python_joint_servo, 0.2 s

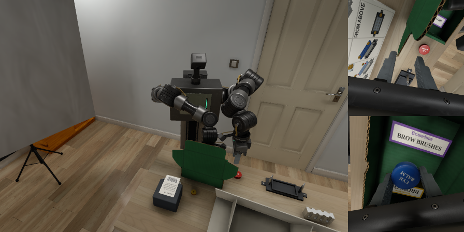R joints 119 -13 -120 81 -57 33 -97, 512 58 74, -1 0 -100, 98 22 -1, 48. L joints 132 1 -142 63 -67 59 -132, 623 177 237, -1 1 -100, -99 10 1, 35. Torso joints 691. Base. Camera 1245 -62 871, -83 -6 -55, -7 100 -1
right.servo_j([2.069, -0.223, -2.102, 1.411, -0.996, 0.584, -1.688])
right.gripper.move(0.048)
left.servo_j([2.298, 0.022, -2.479, 1.104, -1.165, 1.022, -2.303])
left.gripper.move(0.035)
torso.move(0.691)
base.move(0.000, 0.000, 0.000)

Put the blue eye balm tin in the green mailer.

right.servo_j([1.999, -0.232, -2.129, 1.417, -0.968, 0.507, -1.673])
right.gripper.move(0.045)
left.servo_j([2.285, 0.014, -2.517, 1.072, -1.117, 1.048, -2.488])
